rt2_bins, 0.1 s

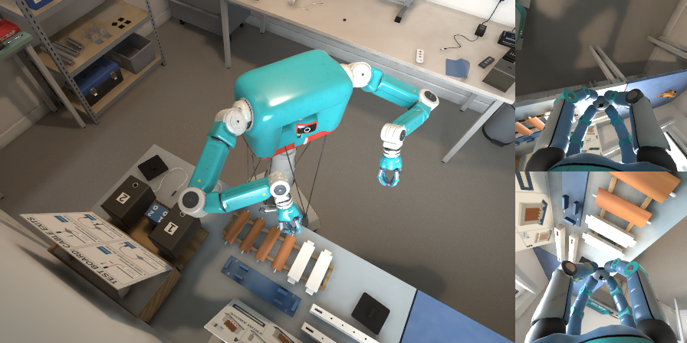R 435 -223 238, 49 9 -86, -19 98 -1, 18, tips 0 -15 122, 16 0 123, 0 16 122, -16 0 122. L 433 227 232, 48 -8 -87, 19 98 1, 19, tips 0 15 122, 16 0 122, 0 -17 122, -18 0 122. Base. Camera 751 -552 1337, -46 25 -85, 46 89 2

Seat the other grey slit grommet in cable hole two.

0 128 128 128 128 128 128 248 128 128 128 128 128 128 128 128 128 128 128 128 128 128 128 128 128 128 246 128 128 128 128 128 128 128 128 128 128 128 128 105 128 128
